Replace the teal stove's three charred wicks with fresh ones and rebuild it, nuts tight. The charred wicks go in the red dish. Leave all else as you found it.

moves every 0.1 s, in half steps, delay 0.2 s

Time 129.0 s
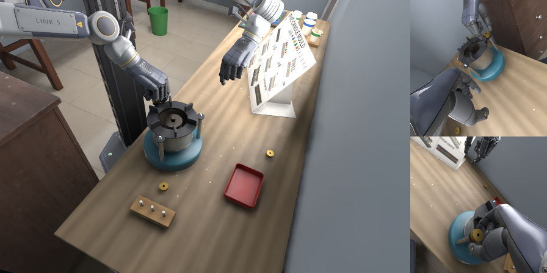C550 R475619384500600500598500478019t515523624i515570625m506544574r490540566l478539560e393548338 L534613409500600500566500575021t515478624i515428625m506456574r490460566l479461559e553575502

R501500502498570501500e602520514
R498500501498554501500
R496500500498534501500
hold
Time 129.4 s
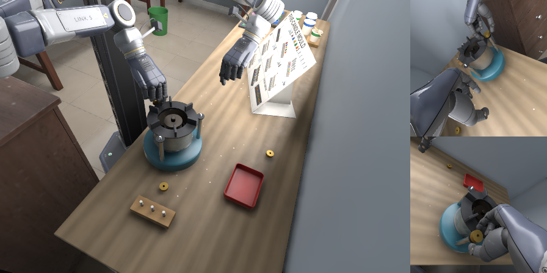C550 R476619384500600500567500426019t515523624i515570625m506544574r490540566l478539560e416555339 L534613409500600500566500575021t515478624i515428625m506456574r490460566l479461559e553575502

hold
hold
Rt500505500i500495500
hold
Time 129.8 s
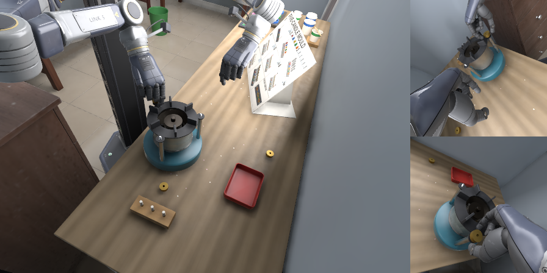C550 R476619384500600500555500417019t515523624i515570625m506544574r490540566l478539560e421557340 L534613409500600500566500575021t515478624i515428625m506456574r490460566l479461559e553575502

Rt500505500i500495500
Rt499500500i500499500
Rt500508498i501491498m500500499r500500499l501500499
Rt501516495i502484495m500500497r500500497l501500497
Rt502521493i503479492
Ri503480493m500500497r500500497l501500497
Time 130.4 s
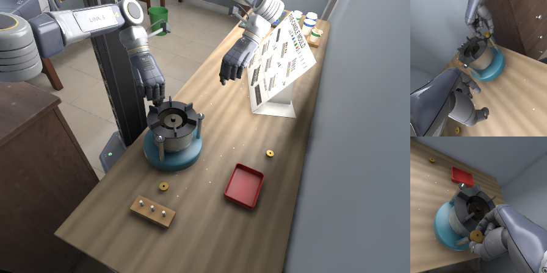C550 R476619384500600499555500417011t515528624i515565625m506544573r490540565l479539559e422557340 L534613409500600500566500575021t515478624i515428625m506456574r490460566l479461559e553575502

R498498501500492500500i504480493m500500497r500500497
R498498501500476500500t502520493m500500497r500500497l500500498
R498498501500458500500i503480493m500500497r500500497l500500498e443484486
R498498501502440499500e412476485
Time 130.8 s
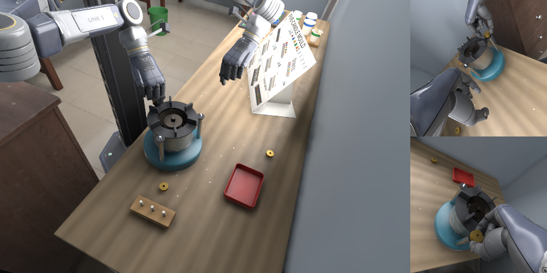C550 R476619384499600499559500419010t515529624i516564625m506544569r490540561l479540556e421557340 L534613409500600500566500575021t515478624i515428625m506456574r490460566l479461559e553575502

R499498503502426499500m500500497r500501497l500501498
R496498501500420500500e388474494
R496498501499420498500m500500497l500501498e403464506
R497500503502428499500
